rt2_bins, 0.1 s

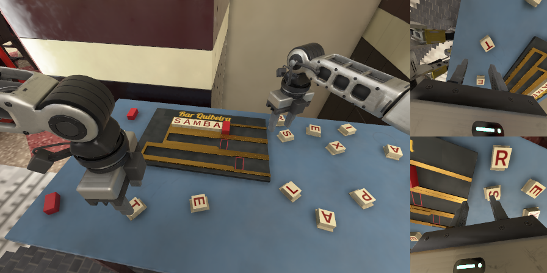R 560 -232 65, 0 0 -100, 35 -94 0, 48. L 299 143 122, 0 0 -100, 100 -2 0, 48. Base. Head 0 46. Camera 122 0 468, 69 0 -72, 0 -100 0

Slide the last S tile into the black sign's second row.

0 128 128 128 128 128 128 143 128 128 128 128 128 128 144 137 128 124 128 128
